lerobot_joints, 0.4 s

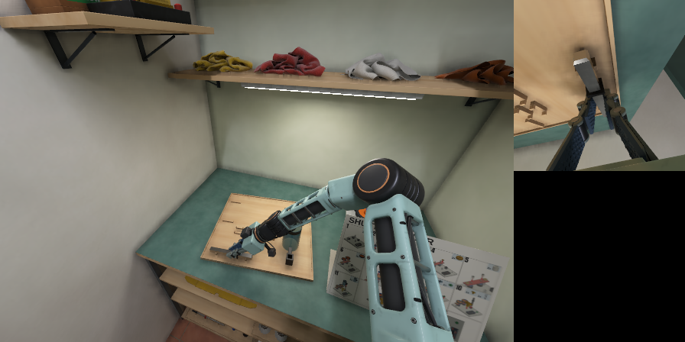R joints 0 62 39 106 30 12 72, 404 415 38, -9 63 -77, -99 -14 1, 15. Torso joints 401. Base. Camera 3 165 756, 78 28 -56, 33 -94 0
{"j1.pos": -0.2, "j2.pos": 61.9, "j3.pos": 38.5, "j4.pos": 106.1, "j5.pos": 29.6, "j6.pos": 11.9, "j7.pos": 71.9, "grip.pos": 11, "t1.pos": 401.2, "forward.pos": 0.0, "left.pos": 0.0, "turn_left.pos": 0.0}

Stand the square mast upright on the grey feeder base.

{"j1.pos": 0.6, "j2.pos": 56.2, "j3.pos": 39.5, "j4.pos": 108.0, "j5.pos": 28.2, "j6.pos": 14.7, "j7.pos": 76.4, "grip.pos": 0, "t1.pos": 400.7, "forward.pos": 0.0, "left.pos": 0.1, "turn_left.pos": 0.0}
